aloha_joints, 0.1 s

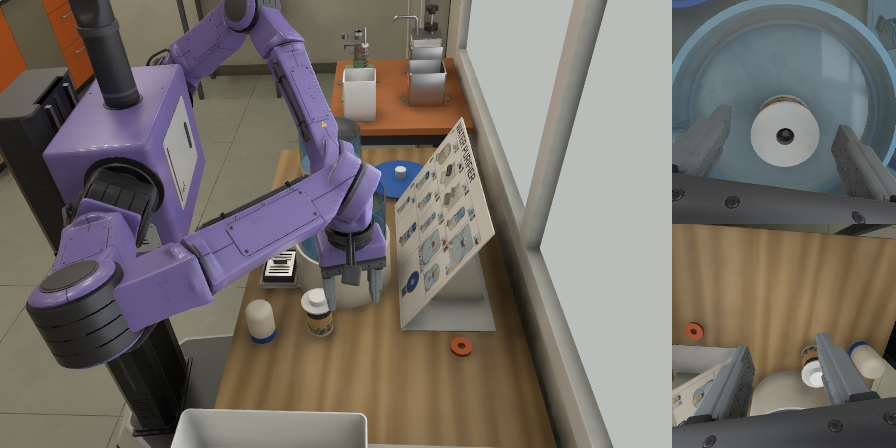R joints 150 71 38 117 -38 -108 -25, 429 -334 251, 0 0 -100, -99 -12 0, 58. L joints 133 -13 43 95 -25 -61 -27, 430 -32 126, 6 14 -99, 92 -38 0, 94. Torso joints 677. Base. Camera 394 -883 850, 2 77 -63, 100 -7 -5
[2.323, -0.227, 0.753, 1.660, -0.432, -1.067, -0.471, 1.00, 2.621, 1.243, 0.670, 2.041, -0.663, -1.881, -0.441, 0.62, 0.677, 0.000, 0.000, 0.000]

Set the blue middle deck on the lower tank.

[2.364, -0.200, 0.778, 1.668, -0.397, -1.114, -0.473, 1.00, 2.622, 1.244, 0.670, 2.042, -0.663, -1.882, -0.440, 0.62, 0.677, 0.000, 0.000, 0.000]
